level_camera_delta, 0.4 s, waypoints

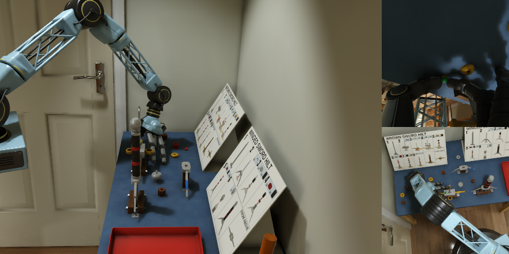R -185 778 1578, -25 90 -36, 72 -8 -69, 8, tips 0 -19 158, 30 115 165, 0 13 160, -30 113 166. Camera 791, 2 37 93, 100 -4 0

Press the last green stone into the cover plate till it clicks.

R512458518500500500492t500504498i500488508m500495498r500487507
